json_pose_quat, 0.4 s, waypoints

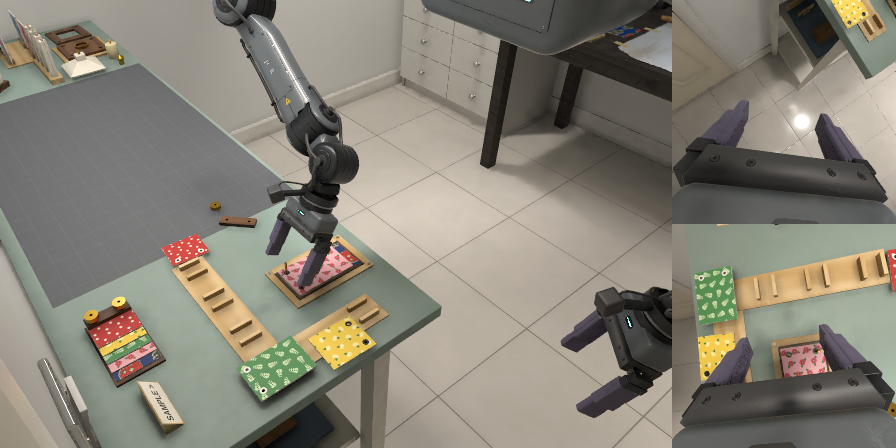R 348 -151 89, 52 0 -85, 1 -100 1, 94. L 199 347 173, 36 -32 -88, -69 -73 -1, 94. Base. Camera 730 524 830, -45 -62 -64, -80 60 -2
{"right": {"position": [0.348, -0.151, 0.089], "rotation": [0.002, 0.962, 0.006, 0.272], "gripper": 0.094}, "left": {"position": [0.199, 0.347, 0.173], "rotation": [0.087, 0.900, -0.358, 0.232], "gripper": 0.094}, "base": [0.000, 0.000, 0.000]}

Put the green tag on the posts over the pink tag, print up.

{"right": {"position": [0.461, -0.053, 0.091], "rotation": [-0.002, 0.962, 0.005, 0.274]}, "left": {"position": [0.199, 0.348, 0.173]}}
